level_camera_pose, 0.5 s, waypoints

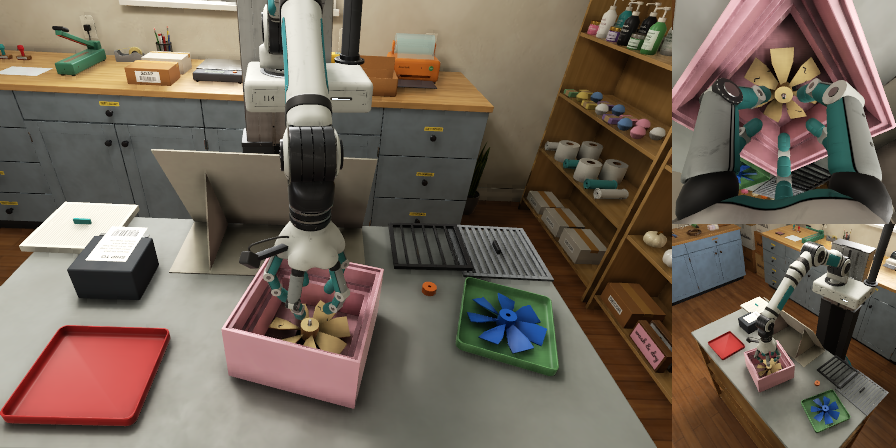R -21 482 498, 0 100 1, 32 -1 95, 60, tips 0 -38 146, 36 -12 147, 22 31 146, -22 31 147, -36 -12 146. Base. Camera 599, 3 56 83, 100 -5 0
R495620374500600501532499595060t500500500i500500500m500500500r500500500l500500500 B500500500

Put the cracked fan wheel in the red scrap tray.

R495630374500600500532500595060r500501500
